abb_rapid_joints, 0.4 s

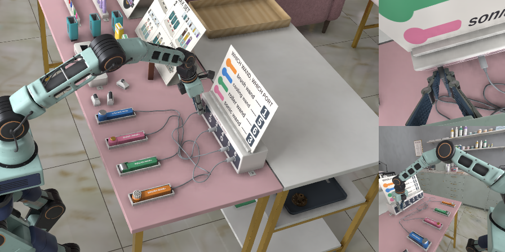R joints -1 56 16 66 -25 41 25, 750 104 62, 35 -1 -94, -1 -100 1, 14. Torso joints 302. Base. Camera -46 -1257 1465, 35 63 -69, 91 -39 11
MoveAbsJ [-1.1,55.9,16.0,66.2,-25.4,41.1,24.9], vmax, fine, tool0;
g_MoveTo 14.1;
Set_torso [301.7];
Set_base [0.0,0.0,0.0];

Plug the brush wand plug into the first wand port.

MoveAbsJ [-1.0,55.6,15.9,66.6,-25.4,40.8,24.9], vmax, fine, tool0;
g_MoveTo 36.2;
